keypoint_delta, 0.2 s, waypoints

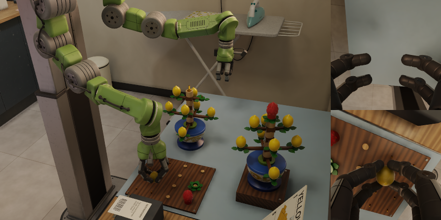R -82 822 921, 0 100 0, -100 0 -1, 4, tips 19 -10 146, 18 10 146, -18 10 146, -18 -13 146. L 226 728 1444, 0 100 0, -31 0 -95, 42, tips 18 29 131, 18 -29 131, -18 -29 131, -18 29 131. Base. Camera 899, -3 52 85, 100 5 0

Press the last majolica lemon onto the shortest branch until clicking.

R533469527494501505504501500t499505498i500492497m500491497r500508497 L500500500502500504499500496t500499500i500500500m500499500r500500500 B500500500
